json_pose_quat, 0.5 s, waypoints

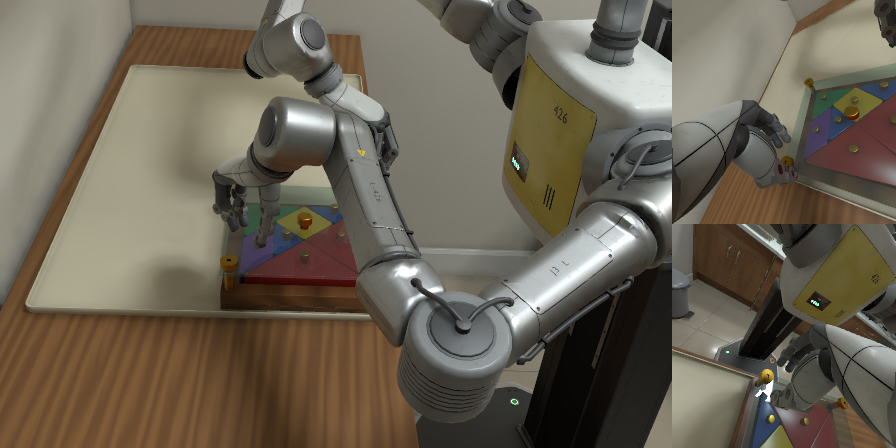R 356 -167 139, -3 0 -100, -90 43 3, 37, tips 14 24 134, 26 77 135, 7 78 135, -11 44 71. L 570 1 142, 1 3 -100, -48 87 2, 38, tips 14 -24 135, 25 -78 135, 7 -78 135, -11 -43 71. Base. Camera 714 936 810, -23 -79 -57, -97 24 6
{"right": {"position": [0.356, -0.167, 0.139], "rotation": [0.013, 0.536, -0.844, -0.008], "gripper": 0.037, "thumb": [0.014, 0.024, 0.134], "index": [0.026, 0.077, 0.135], "middle": [0.007, 0.078, 0.135], "ring": [-0.011, 0.044, 0.071]}, "left": {"position": [0.570, 0.001, 0.142], "rotation": [0.007, -0.250, 0.968, 0.014], "gripper": 0.038, "thumb": [0.014, -0.024, 0.135], "index": [0.025, -0.078, 0.135], "middle": [0.007, -0.078, 0.135], "ring": [-0.011, -0.043, 0.071]}, "base": [0.000, 0.000, 0.000]}

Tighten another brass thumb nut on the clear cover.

{"right": {"position": [0.366, -0.166, 0.139], "rotation": [0.019, 0.688, -0.726, -0.009], "gripper": 0.038, "thumb": [0.014, 0.023, 0.134], "index": [0.026, 0.078, 0.135]}, "left": {"position": [0.600, 0.004, 0.122], "rotation": [0.001, -0.380, 0.925, -0.001], "index": [0.026, -0.078, 0.136]}}
